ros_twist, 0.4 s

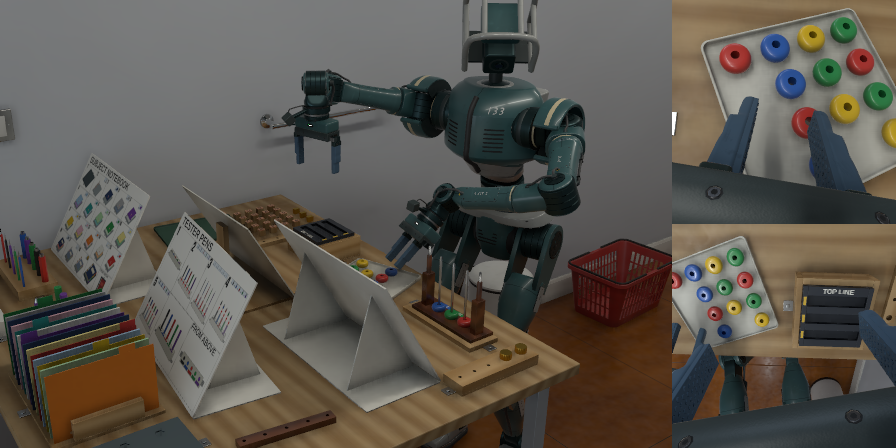R 544 -202 306, -1 0 -100, 0 -100 0, 110. L 481 5 74, 64 -31 -71, -44 -90 0, 40. Base. Camera 2068 1184 994, -70 -61 -38, -65 76 -1

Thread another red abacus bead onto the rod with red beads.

right_twist: {linear: {x: 0.000, y: 0.000, z: 0.000}, angular: {x: 0.00, y: 0.00, z: 0.00}}
right_gripper: {position: 0.110}
left_twist: {linear: {x: 0.011, y: -0.077, z: -0.040}, angular: {x: 0.01, y: 0.00, z: -0.02}}
left_gripper: {position: 0.040}
cmd_vel: {linear: {x: 0.000, y: 0.000}, angular: {z: 0.000}}
